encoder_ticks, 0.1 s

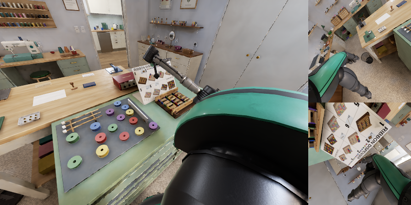R joints 37 61 -14 94 5 -84 -50, 524 -634 340, -9 -99 -13, 87 -1 -50, 72, tips 15 -12 123, 16 105 124, 6 44 75, -10 40 66, -22 39 59. L joints -14 86 62 107 90 -98 14, 397 451 455, 0 0 -100, -100 0 0, 96, tips 15 12 123, 21 -106 124, 4 -106 125, -13 -107 122, -28 -104 102. Torso joints 343. Base. Head -48 37. Camera 102 -64 562, 50 -59 -63, -74 -67 4
2474,2742,1891,3112,2105,1097,1482,72,15,-12,123,16,105,124,6,44,75,-10,40,66,-22,39,59,1890,3029,2752,3266,3071,937,2204,96,15,12,123,21,-106,124,4,-106,125,-13,-107,122,-28,-104,102,343,0,0,2048,1502,2470

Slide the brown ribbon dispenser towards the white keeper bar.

2445,2700,2040,3047,2167,1042,1524,72,15,-12,123,16,106,124,6,44,75,-10,40,67,-22,39,59,1889,3028,2751,3266,3070,938,2204,96,15,12,123,21,-106,124,4,-106,125,-13,-107,122,-28,-104,102,344,0,0,2048,1503,2470
